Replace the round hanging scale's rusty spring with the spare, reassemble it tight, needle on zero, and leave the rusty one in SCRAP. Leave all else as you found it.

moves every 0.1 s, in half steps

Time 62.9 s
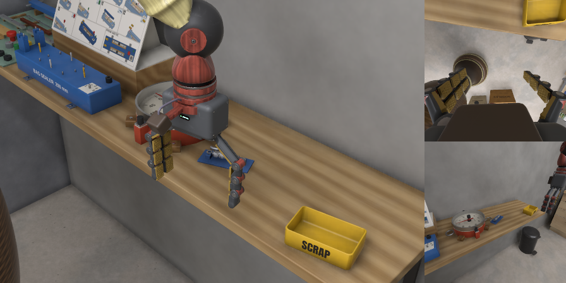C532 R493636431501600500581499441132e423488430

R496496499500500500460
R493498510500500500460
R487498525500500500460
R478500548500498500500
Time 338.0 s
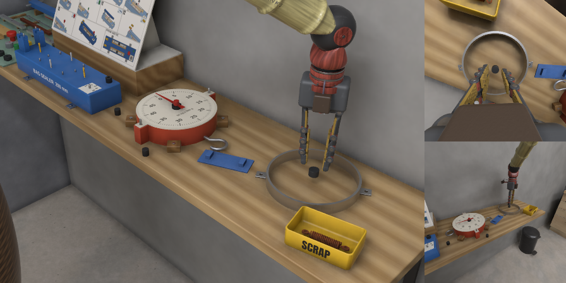C532 R553658486500600500404500528032e463541459

R497522500
R496518499
R496512499
hold
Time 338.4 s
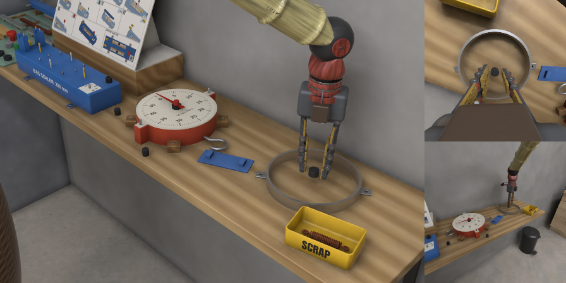C532 R553663486500600500404500528032e464544459

R498498499
R498496499500500500468
hold
hold
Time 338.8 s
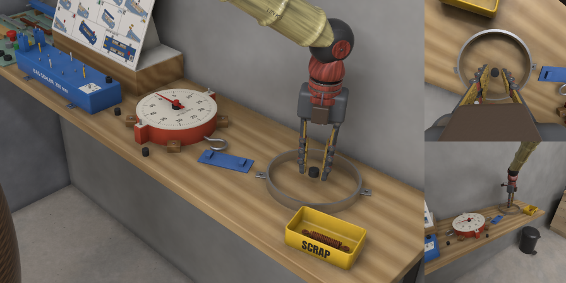C532 R553664486500600500404500528032e464544459

hold
hold
hold
hold
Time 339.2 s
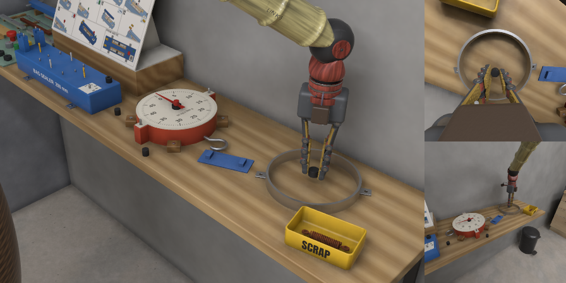C532 R553663486500600500404500528021e464544459

hold
hold
hold
hold
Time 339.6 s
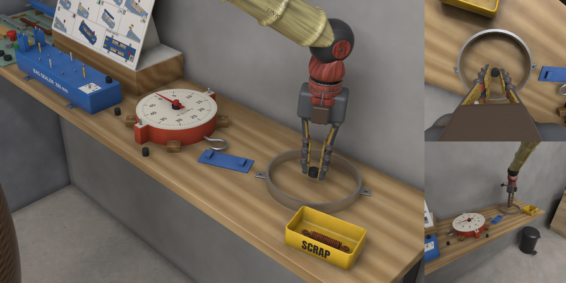C532 R553664486500600500404500528020e464544459

hold
R496478499
R494456501500498500500
R490426508501494498500
R477410516500488500500
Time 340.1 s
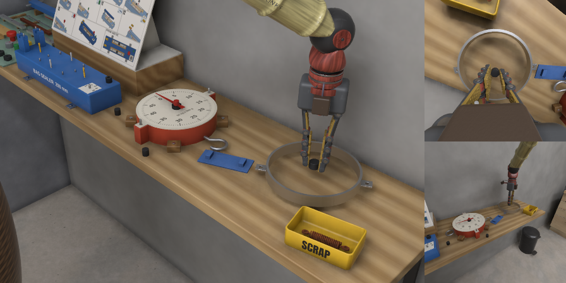C532 R553657487500600500403500526020e462539459

R455414532500480500500
R437432548499470502500
R422460563499466502500
R416480568499464502500
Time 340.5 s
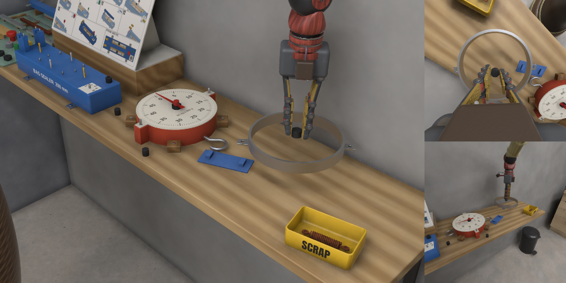C532 R542643496500600500400500508020e453525463

R410494569502464501500
R410494569502464501500
R410494569502464501500
R410494569500464500500
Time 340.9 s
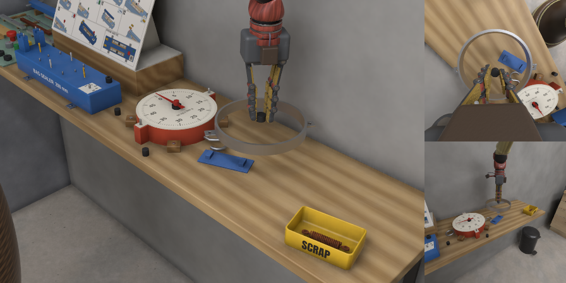C532 R524643511500600500402500482020e444517470

R410494569500464500500
R412494570499464502500
R412496570500464503500
R412496570502464501500
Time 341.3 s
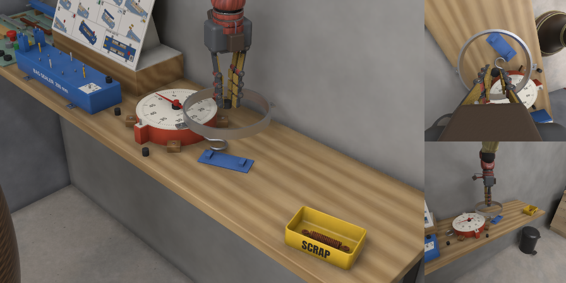C532 R506643526500600499410500457020e434513477

R410496569502464501500
R411494567502466501500
R417494566502470501500
R423496561500476500500
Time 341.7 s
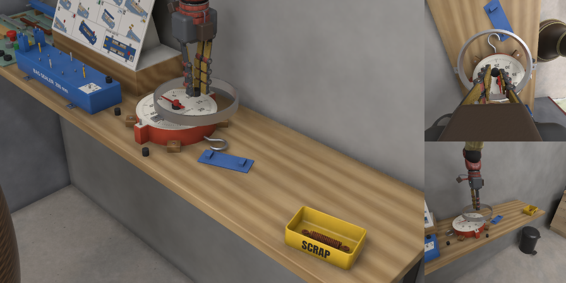C532 R489643540501600500423500437020e425510484

R437500548499484502500
R450502536
R471506521502496501500
R487506508
